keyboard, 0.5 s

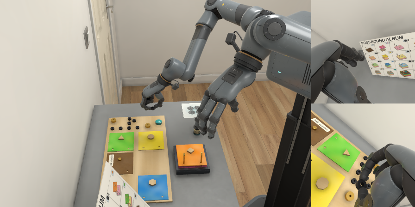R -40 875 1204, 1 100 -1, -100 1 -8, 5, tips 17 30 107, 25 58 109, 6 44 66, -13 42 59. L 140 491 635, 0 100 0, 79 0 61, 96, tips 17 13 122, 29 -106 123, 6 -107 125, -18 -107 121. Base. Camera 1858, -2 58 82, 100 3 0

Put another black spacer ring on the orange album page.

R> d60 r2 s122 q16 x5 thumb 0 1 -1 index 0 -1 -1
